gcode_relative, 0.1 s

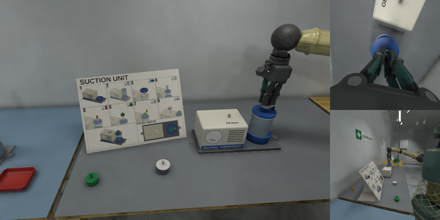R 577 -481 197, 0 1 -100, 82 -57 -1, 9. Base. Camera 276 263 597, 66 -52 -54, -63 -78 -1

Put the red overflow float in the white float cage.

G91 G1 X0.0 Y0.0 Z0.0 A0.0 B0.0 C0.0 S0.0
